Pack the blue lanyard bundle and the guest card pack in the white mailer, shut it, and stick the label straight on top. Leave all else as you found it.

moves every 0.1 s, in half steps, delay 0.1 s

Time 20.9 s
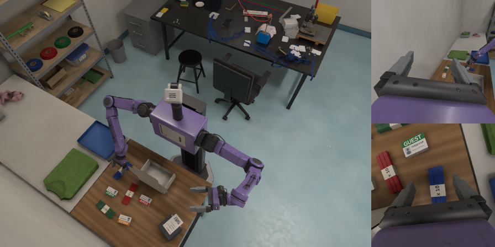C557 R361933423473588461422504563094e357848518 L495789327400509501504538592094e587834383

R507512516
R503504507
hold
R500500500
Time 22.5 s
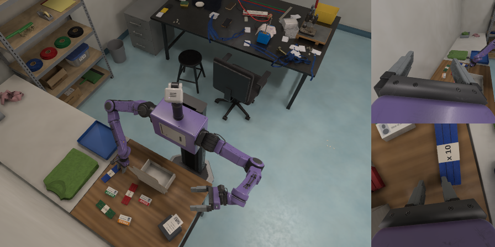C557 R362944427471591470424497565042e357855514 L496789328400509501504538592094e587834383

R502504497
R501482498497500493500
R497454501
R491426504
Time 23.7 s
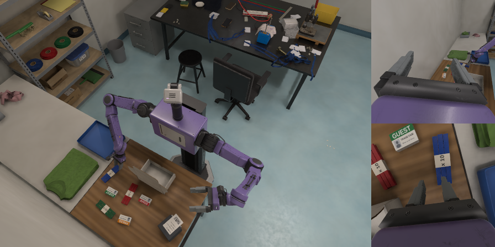C557 R360929428474591469424500565041e357845520 L495789327400509501504538592094e587834383

R465500493500502500530
R440500487500504500500
R427504482500506500507
R429518478498506499500
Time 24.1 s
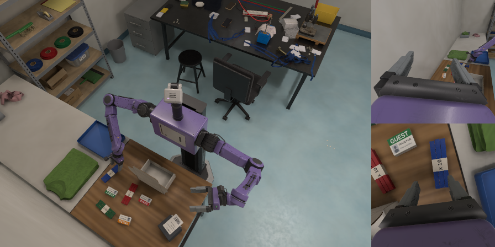C557 R355929427473591470424500566071e357845520 L495789327400509501504538592094e587834383

R442530476
R460536481500502500500
R477532484
R491520492
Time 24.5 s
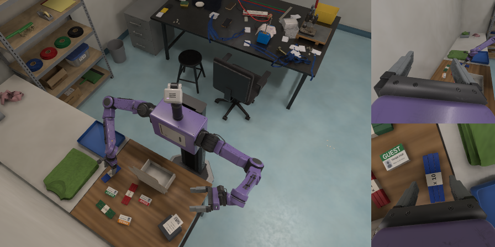C557 R344933424473591470426500567078e356848516 L495789327400509501504538592094e587834383

R498508496
hold
hold
R500524500
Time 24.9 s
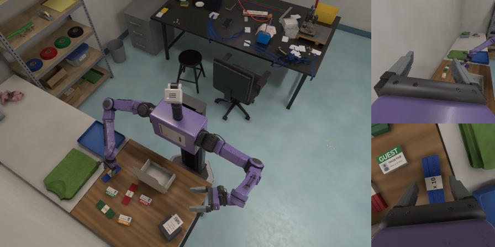C557 R342936422473591470426500568078e356850514 L495789327400509501504538592094e587834383

R500548500499500502492
R500560500e503530488
R500550500e503526488
R499532502e504522493
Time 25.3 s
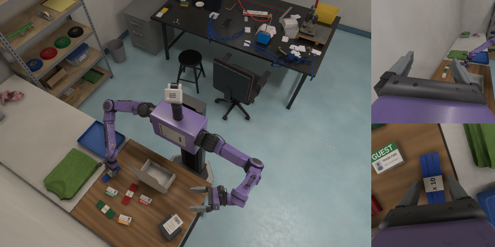C557 R342943422472591470426500568070e356853512 L495789327400509501504538592094e587834383

Re502510497
hold
R500500500500500500471
hold
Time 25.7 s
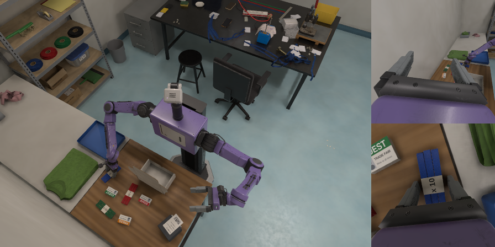C557 R342947422472591470427500568070e356856512 L495789327400509501504538592094e587834383

R500500500
hold
R500498500
R500480500
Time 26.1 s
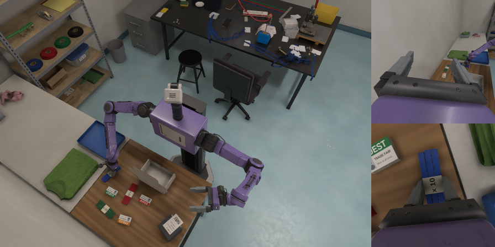C557 R342947422472591470427500568045e356856512 L495789327400509501504538592094e587834383

R497458501
R492432505
R489422507
R488428509
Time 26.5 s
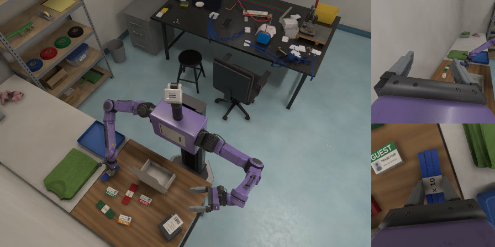C557 R342941422472591470426500568045e356852514 L495789327400509501504538592094e587834383

R489446507
R492470505
hold
hold
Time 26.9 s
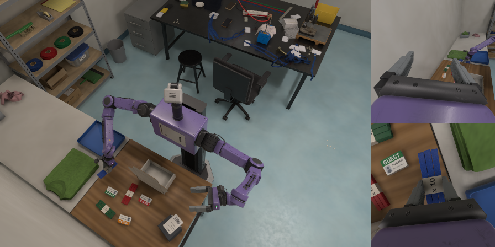C557 R340930424472591470426500568045e356847517 L495789327400509501504538592094e587834383

hold
R503500495500492500500
R508498491501482498500
R513498487503470499500
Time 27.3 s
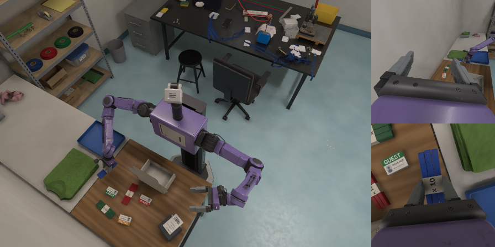C557 R340930423473591469425500566045e356847518 L495789327400509501504538592094e587834383

R517496484503462499500
R521496485503458499500
R523494486501456498500
R526496495502456497500
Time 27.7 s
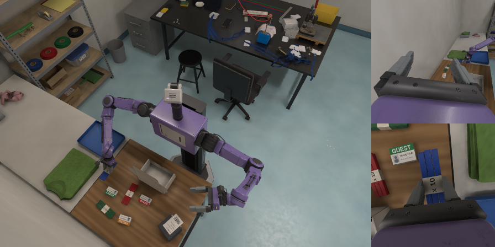C557 R342929421480592466413499549045e356847517 L495789327400509501504538592094e587834383

R532494505502454497500
R540494519502454497500
R545492530502454497500
R551492543501456494500
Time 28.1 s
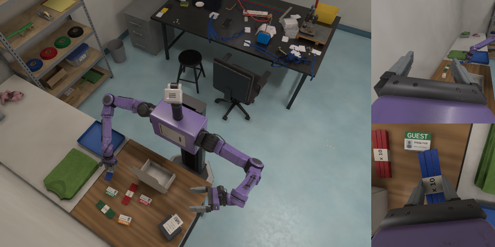C557 R349928422494593463402500518045e356845519 L495789327400509501504538592094e587834383

R558490551501456494500
R565490563501456494500
R570490570501454494500
R577490565501454494500
